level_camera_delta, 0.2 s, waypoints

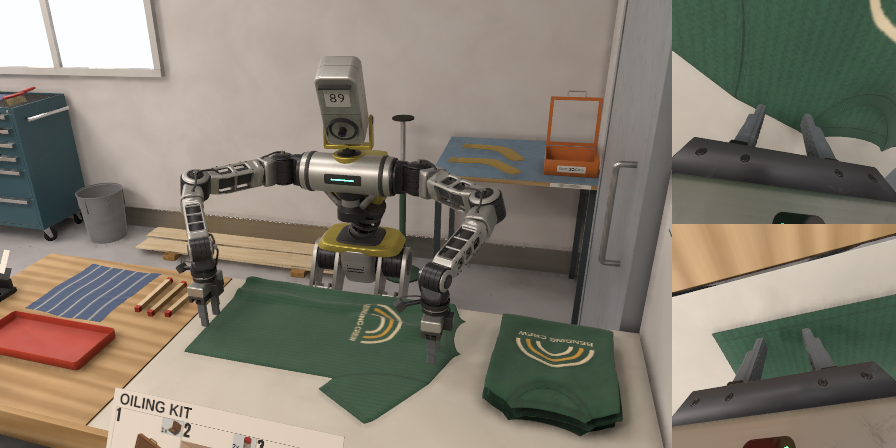R -384 885 1407, 0 100 0, 31 0 95, 50. L 206 886 1213, 0 100 1, 32 -1 95, 50. Base. Camera 1729, -2 40 92, 100 4 0

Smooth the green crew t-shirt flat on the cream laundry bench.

R500501499500500500500 L499501498499500500500 B500500500
